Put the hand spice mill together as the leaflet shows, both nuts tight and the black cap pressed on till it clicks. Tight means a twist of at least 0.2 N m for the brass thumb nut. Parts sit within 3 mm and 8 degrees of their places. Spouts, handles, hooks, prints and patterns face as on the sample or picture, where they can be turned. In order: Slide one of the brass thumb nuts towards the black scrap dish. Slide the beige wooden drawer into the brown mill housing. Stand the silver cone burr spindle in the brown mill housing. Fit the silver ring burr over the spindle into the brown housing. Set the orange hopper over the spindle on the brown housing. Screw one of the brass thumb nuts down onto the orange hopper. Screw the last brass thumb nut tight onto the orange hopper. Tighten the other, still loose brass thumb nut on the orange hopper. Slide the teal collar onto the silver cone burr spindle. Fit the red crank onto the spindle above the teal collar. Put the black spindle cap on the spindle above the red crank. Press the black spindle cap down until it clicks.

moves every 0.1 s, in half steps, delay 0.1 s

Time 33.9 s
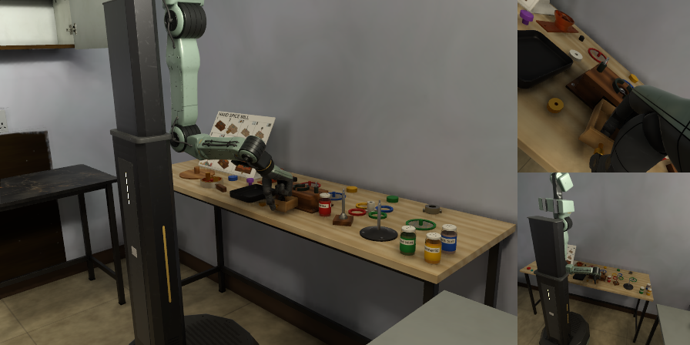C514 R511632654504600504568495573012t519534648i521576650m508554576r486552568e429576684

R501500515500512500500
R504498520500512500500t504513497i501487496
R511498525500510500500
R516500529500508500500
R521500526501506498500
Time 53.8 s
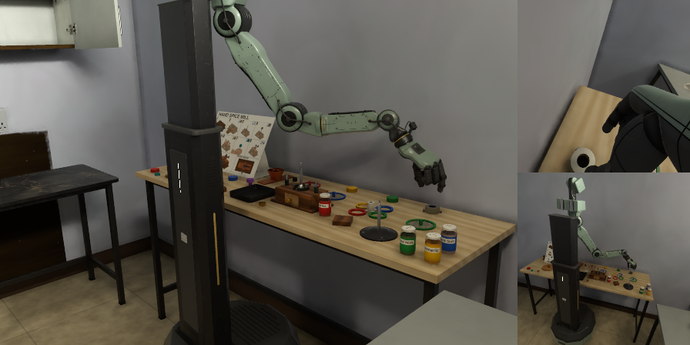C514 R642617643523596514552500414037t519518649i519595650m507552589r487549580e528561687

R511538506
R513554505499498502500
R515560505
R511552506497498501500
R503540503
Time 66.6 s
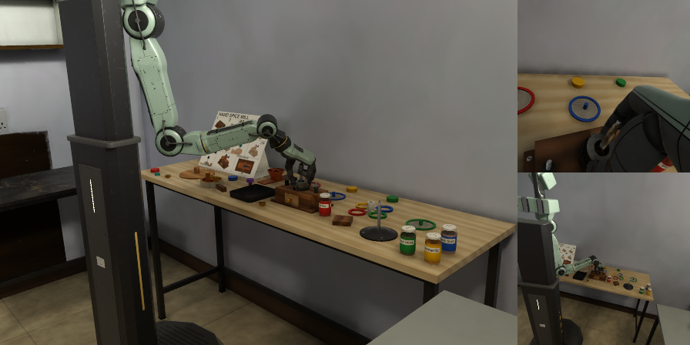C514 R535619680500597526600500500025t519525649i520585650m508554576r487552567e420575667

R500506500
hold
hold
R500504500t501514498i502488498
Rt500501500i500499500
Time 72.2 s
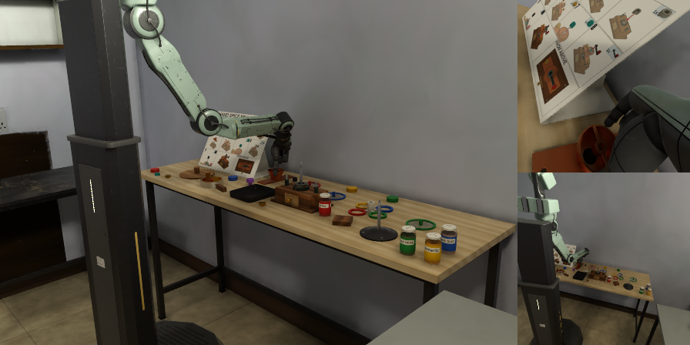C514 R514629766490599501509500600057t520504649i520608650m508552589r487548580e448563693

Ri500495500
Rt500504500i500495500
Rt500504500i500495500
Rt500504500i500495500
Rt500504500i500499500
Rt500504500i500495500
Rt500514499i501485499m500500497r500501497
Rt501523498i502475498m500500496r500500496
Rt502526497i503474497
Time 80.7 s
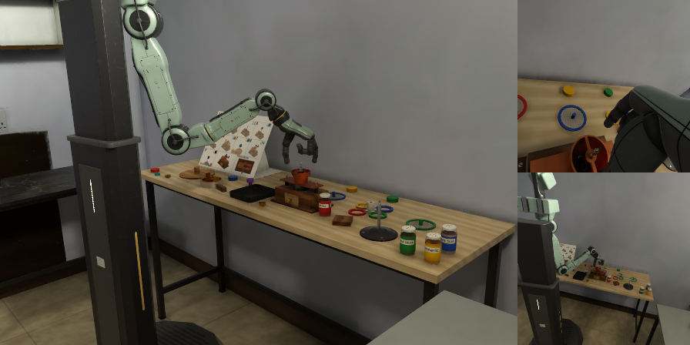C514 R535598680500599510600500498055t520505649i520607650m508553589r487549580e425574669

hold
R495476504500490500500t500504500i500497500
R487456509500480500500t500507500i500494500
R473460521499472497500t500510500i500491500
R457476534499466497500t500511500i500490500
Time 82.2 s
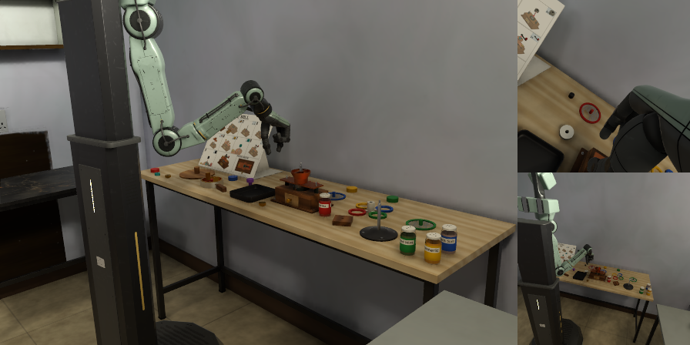C514 R510593700498600506572498569019t520529648i520581650m508553589r487549580e416576669

R462508530498464499500
R462508530500462500500
R462508530500462500500
R461508532498464499500
R461510532498464499500
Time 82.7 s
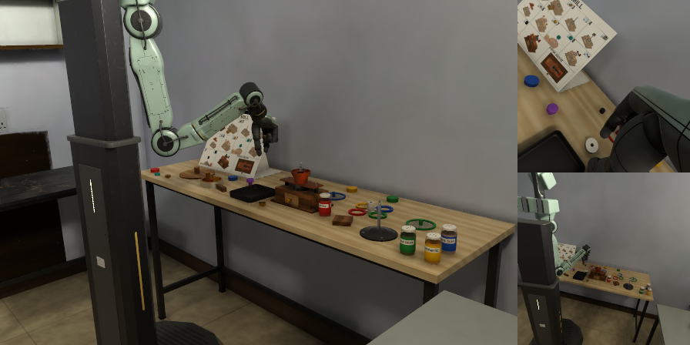C514 R499595708498600503543498590020t520529649i520583650m508553589r487549580e415576669

R458510533500464500500
R457508534500464500500
R456508536500464500500
R453510537498462499500
R451510537498462499500
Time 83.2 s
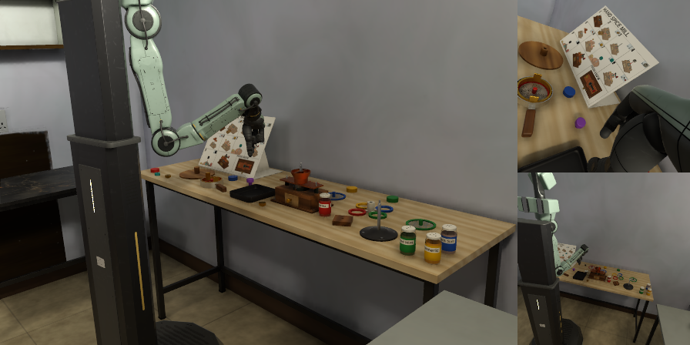C514 R487597718499600501509499600020t520529649i520583650m508553589r487549580e414576670

R445512543500466500500
R439512549500468500500
R430514555500480500500
R421516562
R416516563
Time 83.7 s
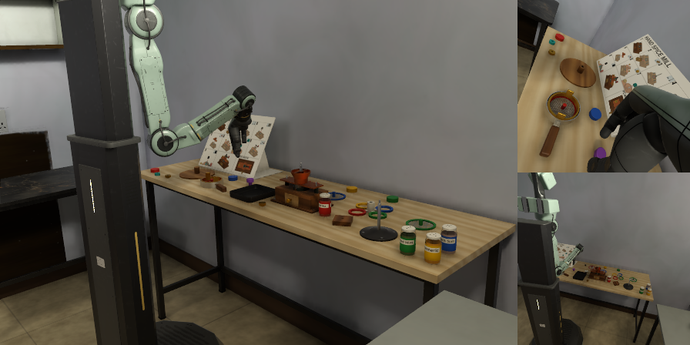C514 R471601731500600499479501598020t520529649i520583650m508553589r487549580e410576671

R417516564
R418516567
R418518567
R416518566
R416516566
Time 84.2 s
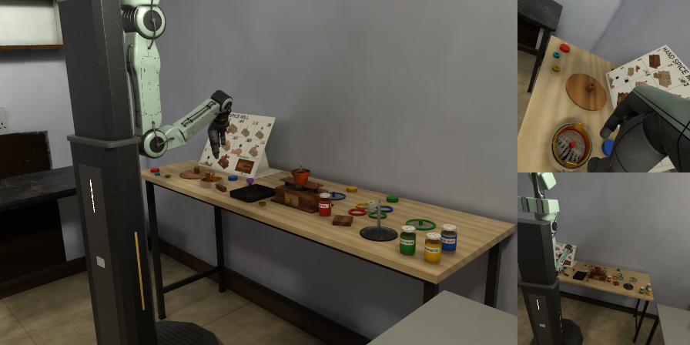C514 R448606749500600499479501598020t520529649i520583650m508553589r487549580e401576665

R416516566
R416518566
R418518567
R417516568
R417516568
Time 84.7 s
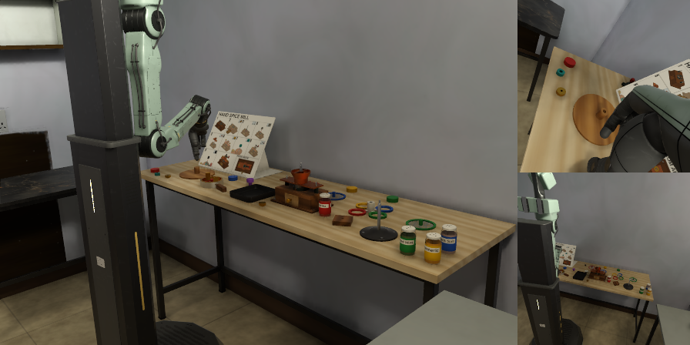C514 R424611767500600499479501598020t520529649i520583650m508553589r487549580e402576663

R418516567
R418518567
R418522567
R426532562
R435540554
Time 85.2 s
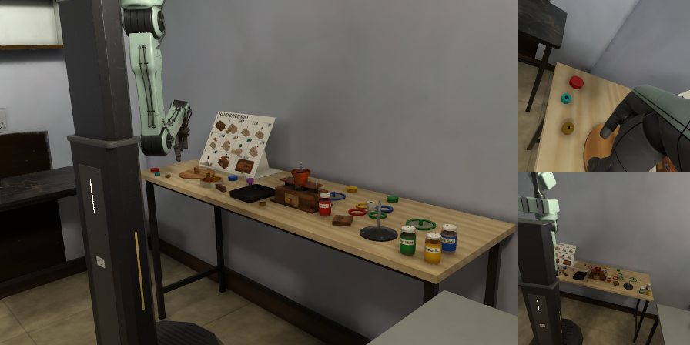C514 R401616785500600499479501598020t520529649i520583650m508553589r487549580e405576673

R456544536
R478538519
R493522507
R501506503
hold
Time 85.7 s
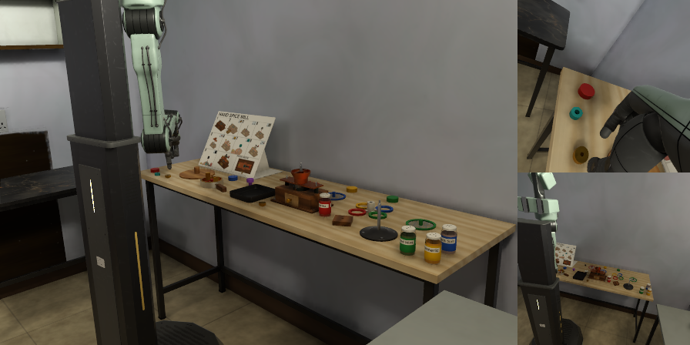C514 R391626793500600499479501598020t520529649i520583650m508553589r487549580e404576679

hold
R492516495
R486532489
R489538488
R494536494
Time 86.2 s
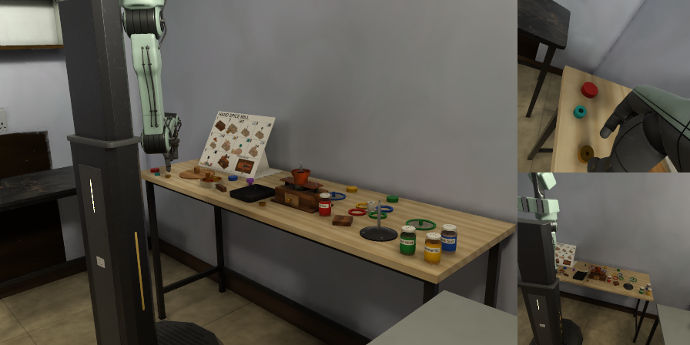C514 R389630792500600500480500598020t520529649i520583650m508553589r487549580e404576678

R497530498501500498500
R500522500
R500512500
hold
hold
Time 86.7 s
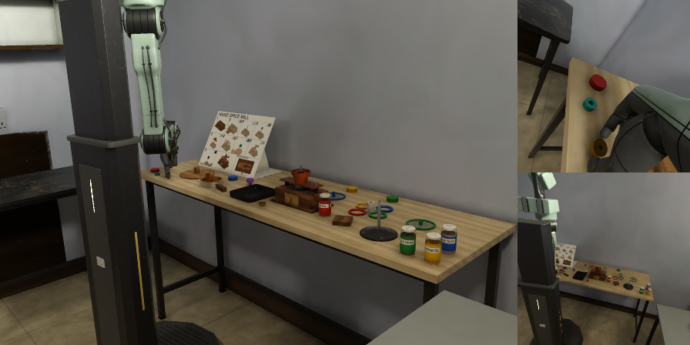C514 R388637791500600500480500598020t520529649i520583650m508553589r487549580e404576677

hold
Rt500503500i500496500
Rt500504500i501495500
Rt500504500i501495500
Rt500504500i501495500
Rt500504500i500495500
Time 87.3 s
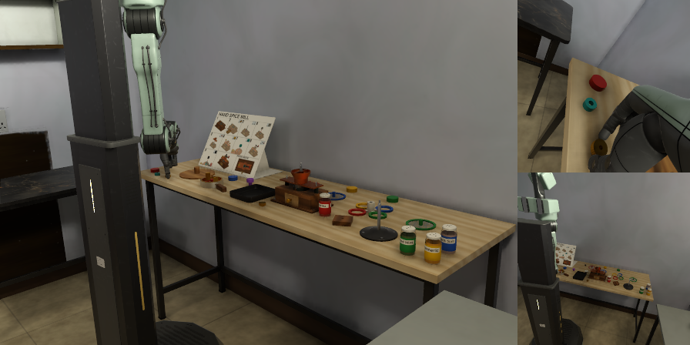C514 R388637791500600500480500598013t520533649i521578650m508553589r487549580e404576677

Rt500504500i500495500
Rt500501499i500497499
Rt500507498i501492497m500500498r500500498
Rt501513496i502487496m500499496r500500496
Rt501515496i502487496
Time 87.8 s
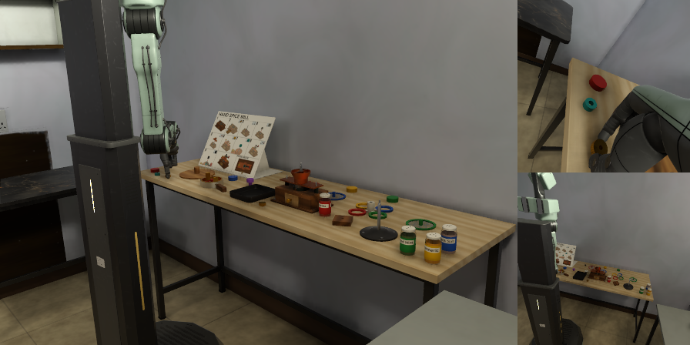C514 R388637791500600500480500598010t520534648i521574650m508553588r487549578e404576677

Rt501515496i502487496m500500496r500500496
Rm500500496r500500497
Rm500500496r500500497
Rm500500496r500501497
hold
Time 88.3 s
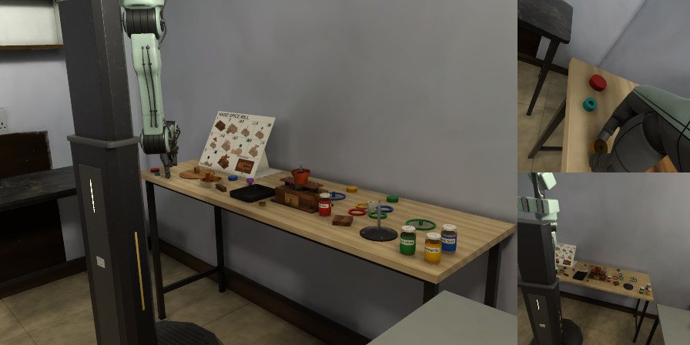C514 R388637791500600500480500598009t520536648i521574650m508552582r487549573e404576677

R501488498m500500496r500501497
R504468498
R515450491500502500500m500501497r500501497
R534436476500504500500
R552436462500504500500
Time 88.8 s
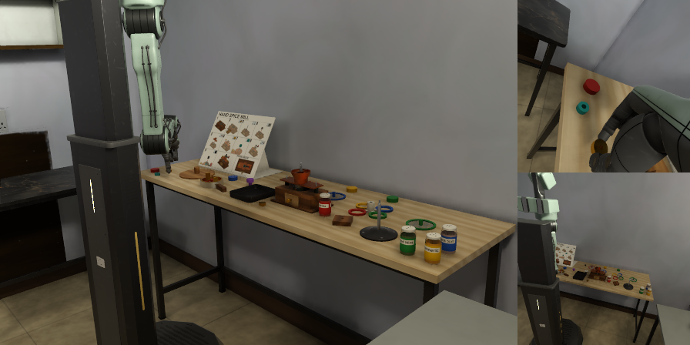C514 R391629790500600501481500598009t520536648i521574650m508553577r487550568e404576676

R570448449500504500500
R578462443499506502500
R582474441497506501500
R583482439498506499500
R586486438498506499500
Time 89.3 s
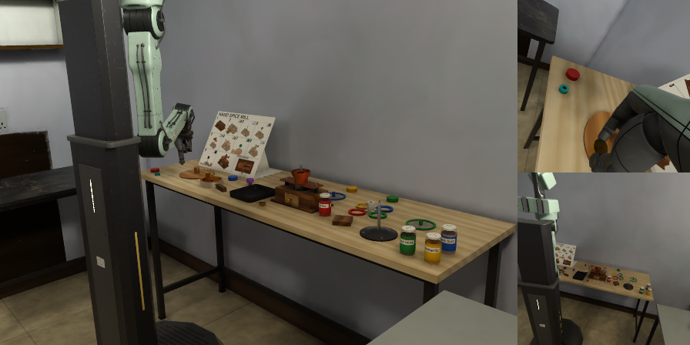C514 R411617775500600501486499599009t520536648i521574650m508553576r487551568e403576664

R586488438498506499500
R586488438498506499500
R586488438498508499500
R586488438498508499500
R586490438497506498500
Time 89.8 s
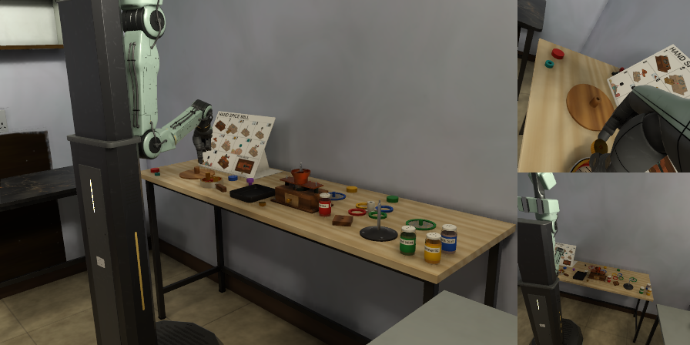C514 R435613758499600501492498600009t520536648i521574650m508553576r487551568e398576657

R586488438497506498500
R586488438498508499500
R586488438498508499500
R586488438498508499500
R586488438498508499500
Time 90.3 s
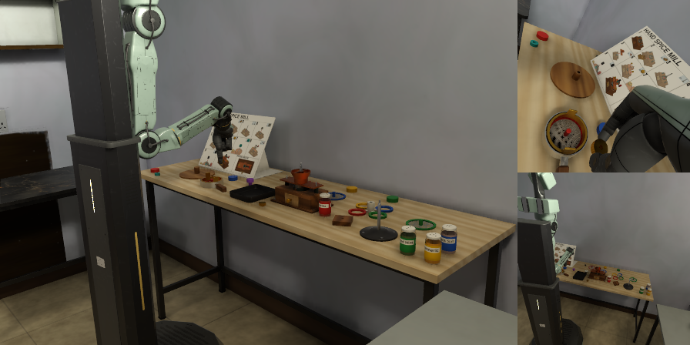C514 R458609741500600501498499600009t520536648i521574650m508553576r487551568e396576662

R586488438496506500500
R588488439496506500500
R588488439498508499500
R588488439498508499500
R586488438498506499500
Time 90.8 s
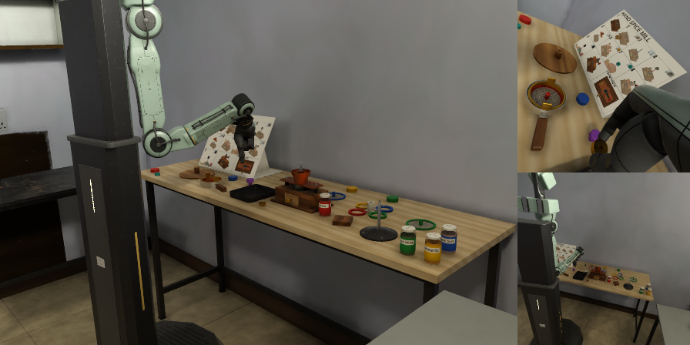C514 R482606724500600501505499600009t520536648i521574650m508553576r487551568e406576669

R586486438498506499500
R586488438497506501500
R586488438497506501500
R588490439498506499500
R586494438498506499500
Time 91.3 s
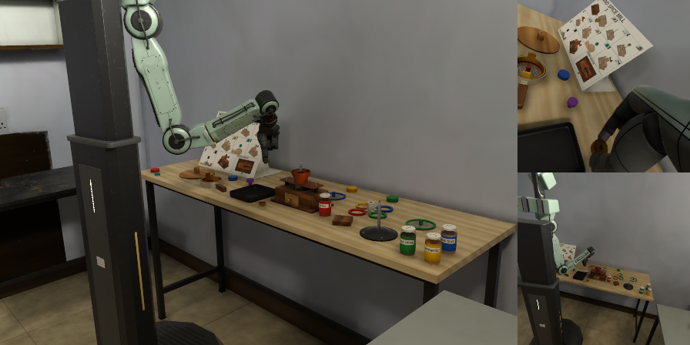C514 R505603707499600501511499599009t520536648i521574650m508553576r487551568e425574670

R577506445498506499500
R565524453
R544536468498502499500
R520540487
R504530498
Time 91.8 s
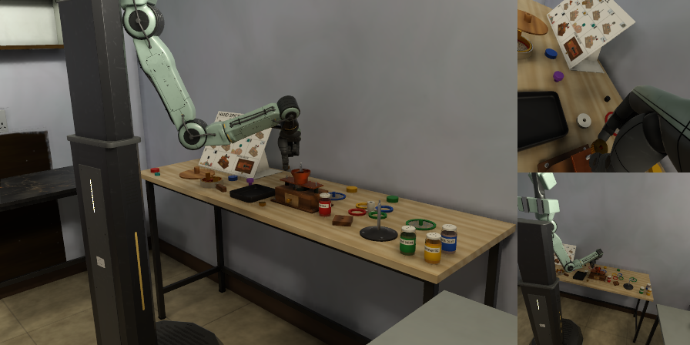C514 R523608695499600501514500599009t520536648i521574650m508553576r487551568e440570667

R497512501
hold
R500500500
hold
R500502500
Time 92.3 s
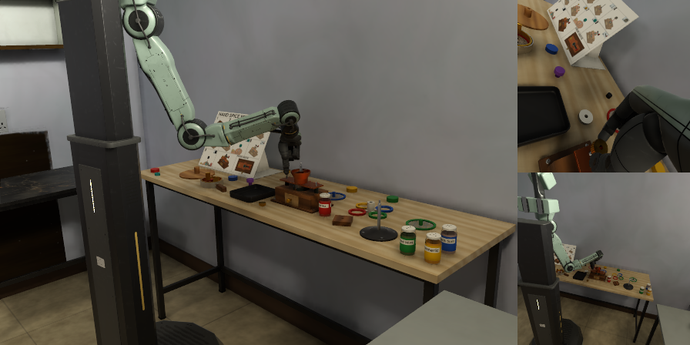C514 R523611695500600500514500599009t520536648i521574650m508553576r487551568e439570667

R500504500
R500504500
R501504498
R501506498
R500506500
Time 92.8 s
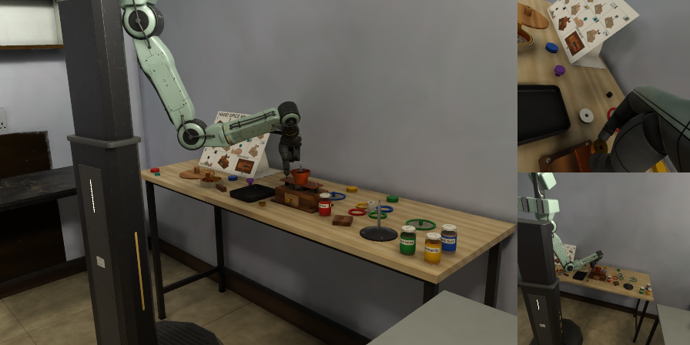C514 R523612695500600500514500599009t520536648i521574650m508553576r487551568e439570667

R497506501
R497508501
R500510500
R500510500
R500506500500514500500
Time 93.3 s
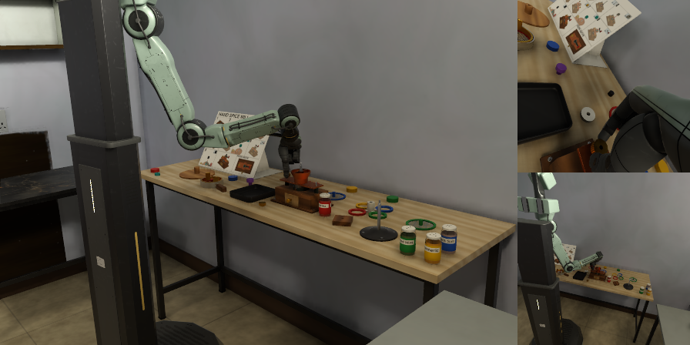C514 R523615695500600500514500599009t520536648i521574650m508553576r487551568e439570667

R500502500500540500500
R500502500498556499500
R500502500499560497500
R500502500501562498500
R502502501500562500500
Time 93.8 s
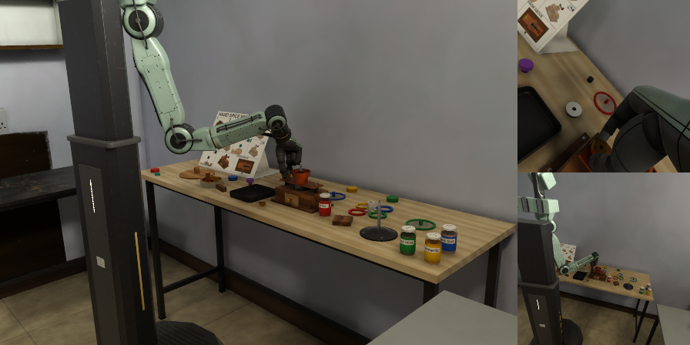C514 R523615695500600500554500584009t519536648i521574650m508553576r487551568e428574668

R502500501500548500500
R500500500
hold
hold
hold
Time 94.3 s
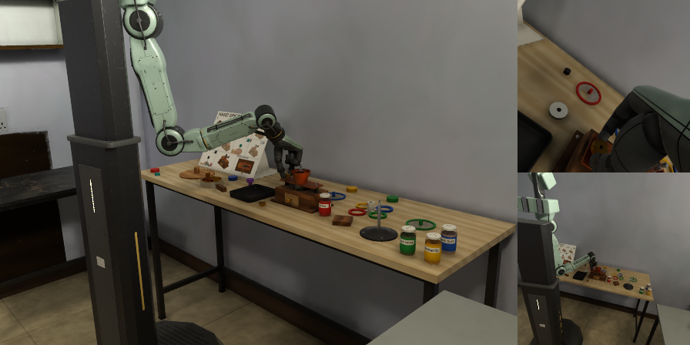C514 R523615695500600500574500567009t519535648i521574650m508553576r487551568e420575669

R498502496t502511497i501490497r500501500
R495502490t501504499i501497499
R494502487t500499500i500499500r500499500
R492502483i500498500r500499500
R493504470t499497500i500497499
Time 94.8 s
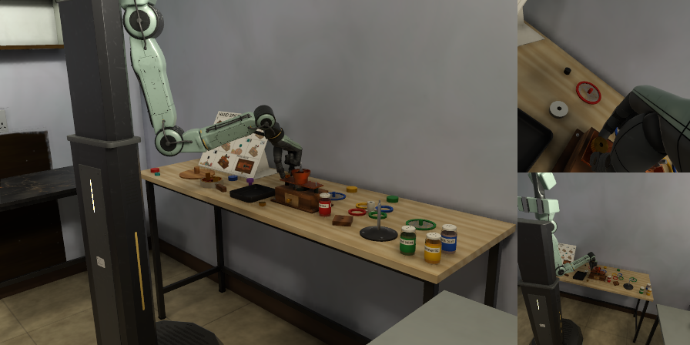C514 R522615693500600501574499567011t520537648i521579651m508553576r487551568e419575668

R492506457t499497500i500496498
R479504458t500496500i501494498
R463502469t500493500i501497498m500499504r500499503
R453500492t500493501i500501499m500500507r500499506
R454500516i500503500m500500507r500498508
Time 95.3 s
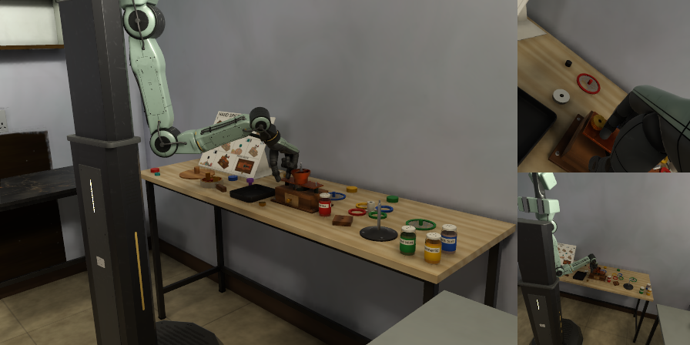C514 R517616684500600501575499566018t519530648i520581649m508553579r487550569e415576667

R475502536i499505500m500500503r500499507
R498502544t501500500m499500503r500500505
R520500536i499505501r500500503
R535500524i499507501m500500503r500500502
R543500503i498508501m500500503
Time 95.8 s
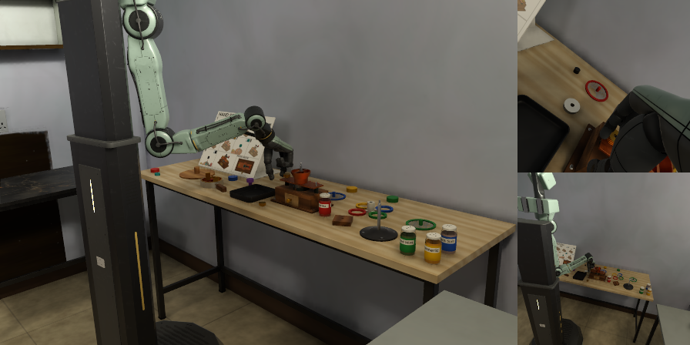C514 R514615693500600500574500567022t519527649i521582649m508553585r487548579e411576668

R543500484r500500501
R527500468m500500503
R507500459i500499500
R484498462i500497500
R468498473i500495500
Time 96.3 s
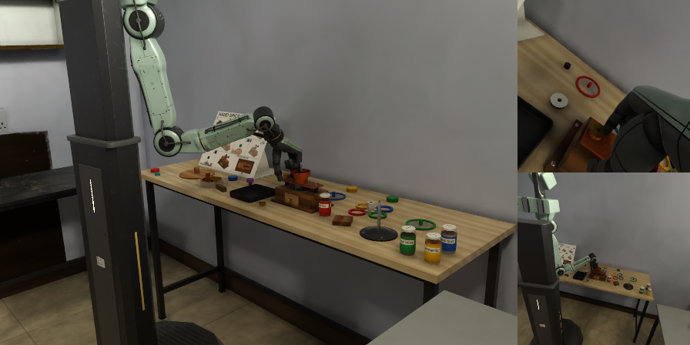C514 R521616687500600501574500567026t519527648i519590650m508552589r487548580e418576668

R458500495i501494500
R456502517i501493500
R468504539i501495500
R494502548
R519500541i500502500
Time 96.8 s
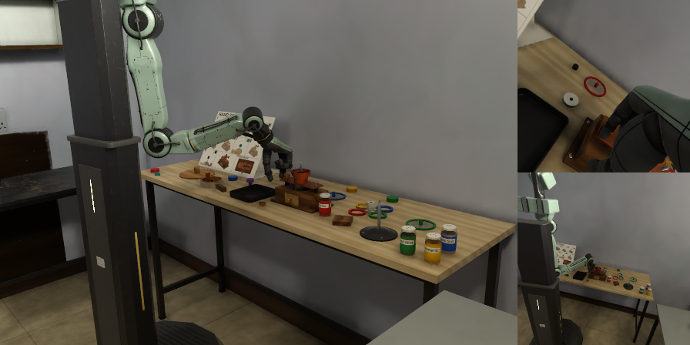C514 R512615689500600500575500566021t520527648i520582650m508552589r487548580e409576668

R536500525i499503500
R541500502i498505500
R538500484i498507501
R527500465
R506500457i499500500
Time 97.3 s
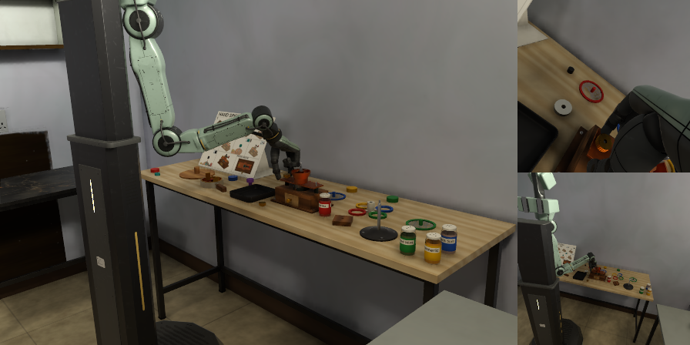C514 R521616692500600500574500567025t520527648i519588650m508553590r487548580e417576668

R485500460i499498500
R469500471i500496499
R457500494
R456500517i500494499
R471502539
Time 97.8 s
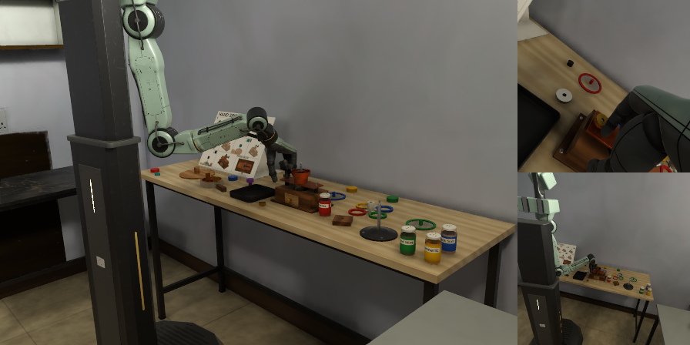C514 R515615685500600501575499566023t520527648i520585649m508552590r487548580e413576667

R494502548
R519502541
R536500525i499504501
R541500502i498506501
R542498486i498507501
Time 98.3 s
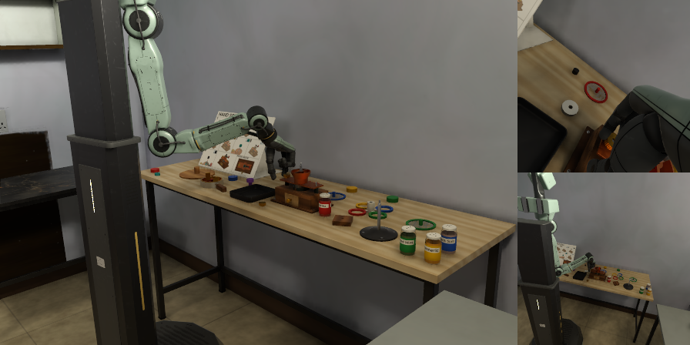C514 R516616694499600500574500567021t520527648i521581649m508552590r487548580e413576668

R528498482i498504500
Ri499500500
Ri500499500
Ri500498500
R499500502
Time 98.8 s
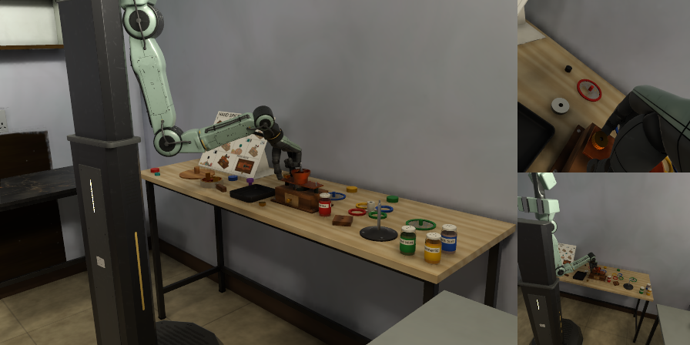C514 R521615692500600500574500567025t520527648i519588650m508553590r487548580e418576668

Ri501497499
R500502500
R500502500i500497499
Ri500497500
hold
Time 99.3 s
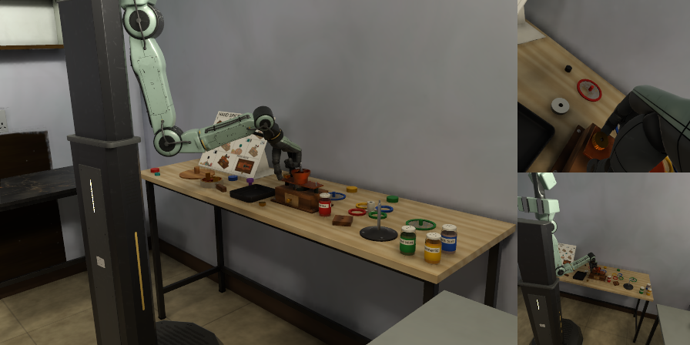C514 R521616692500600500574500567024t520527648i520587650m508553590r487548580e418576668

Ri500497500
hold
R499500490i500497500
R498500473
R490500463
R476500463i501494499
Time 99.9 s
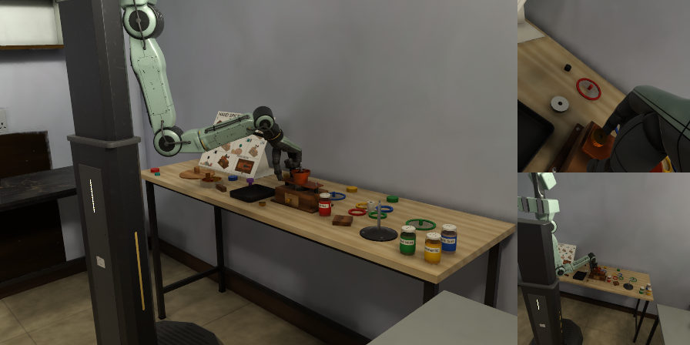C514 R521616690500600500574500567025t520527648i519589651m508553590r487548580e418576668

R463500479i501492499
R453500503i501492499
R460500529i501494499
R481502545
R509500541i500502500
